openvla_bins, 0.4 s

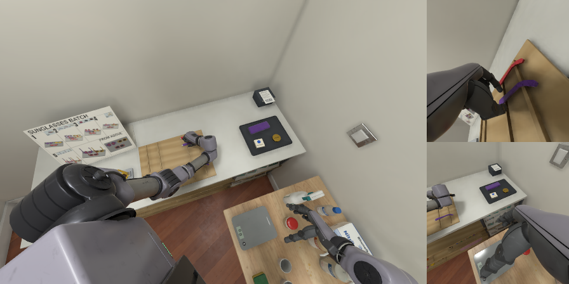R 268 282 512, -57 38 73, 44 -61 66, 96, tips 15 -12 123, 26 105 124, 5 106 125, -16 106 122, -40 102 103. L -168 4 958, -56 48 68, 47 86 -22, 15, tips 15 -26 124, 22 -67 125, 5 -44 74, -11 -40 66, -27 -37 59. Base. Head 46 65. Camera 1727, 0 -42 -91

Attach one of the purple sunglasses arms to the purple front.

128 128 128 128 128 128 255 128 128 128 128 128 128 128 128 128 128 128 128 128 128 128 128 131 134 128 129 128 38 128 128 128 128 128 128 128 128 128 128 128 128 128 128 128 128 128 128 128 128
